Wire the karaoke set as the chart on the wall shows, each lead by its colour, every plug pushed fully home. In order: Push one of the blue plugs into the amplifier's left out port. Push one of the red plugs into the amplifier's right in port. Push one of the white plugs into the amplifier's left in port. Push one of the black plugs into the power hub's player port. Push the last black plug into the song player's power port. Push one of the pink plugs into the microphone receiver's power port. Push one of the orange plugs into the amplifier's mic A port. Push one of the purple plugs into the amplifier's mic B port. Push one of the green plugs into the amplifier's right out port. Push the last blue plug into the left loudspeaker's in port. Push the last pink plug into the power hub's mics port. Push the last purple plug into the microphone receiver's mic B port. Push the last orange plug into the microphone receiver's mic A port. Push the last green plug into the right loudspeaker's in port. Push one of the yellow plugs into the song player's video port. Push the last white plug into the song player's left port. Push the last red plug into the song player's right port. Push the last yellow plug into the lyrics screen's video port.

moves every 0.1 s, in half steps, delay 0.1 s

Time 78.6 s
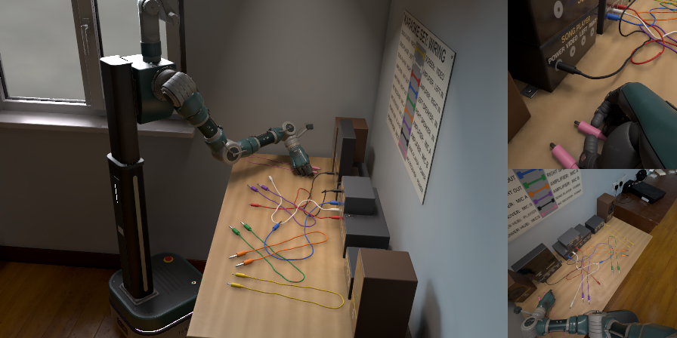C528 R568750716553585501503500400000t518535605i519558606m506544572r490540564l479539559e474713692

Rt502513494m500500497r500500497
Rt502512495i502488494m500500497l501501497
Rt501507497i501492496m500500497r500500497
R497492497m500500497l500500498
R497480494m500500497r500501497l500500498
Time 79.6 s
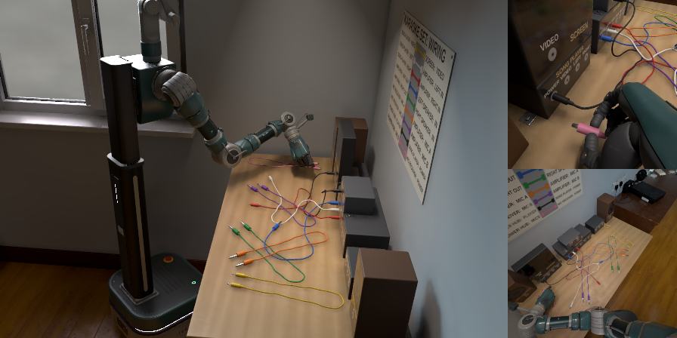C528 R566732706553585501502500400000t518536606i519557608m506544564r490542557l479540552e475715682

R483438393499502501500t502516491i503484490r499501499l500501499e485514457
R483450388t503518489i504483488e479516470
R483458382500504500500t503520488i504481487e476516473
R482468379e476512476
R484474378e480510471
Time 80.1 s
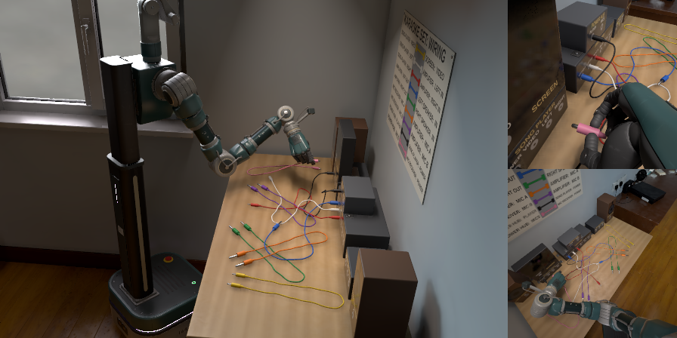C528 R562718677552585501500501400000t518536606i519557608m506545563r490543556l478542551e469719673

R484480378497502500500i504481486e483508474
R485482376497504500500t503519488m500501499
R487488377
R488492376500504500500t503516491i504484489r500501499
R488496376t502511494i502488492m500500499l500501499
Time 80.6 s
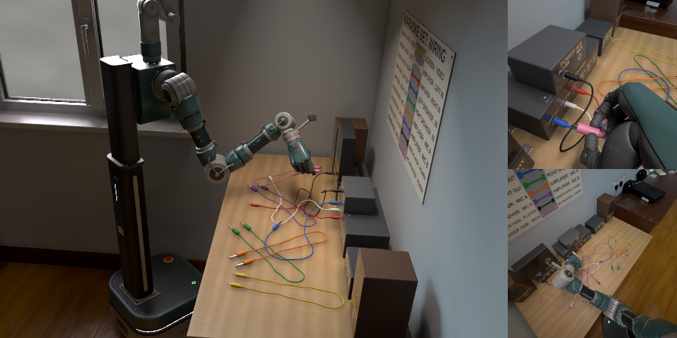C528 R559714644552586499499500400000t518536606i518557608m506546562r490543556l478542551e465720662

R491498376t502509495i502490493e492494437
R491502376499502501500t502508496i501490494e491492435
R491508376t501510495i499489493l501500501e493488439
R494512376499504501500t502512494i502488493m500500501e493488445
R495516377t502514492i503486491r500500501e496486448
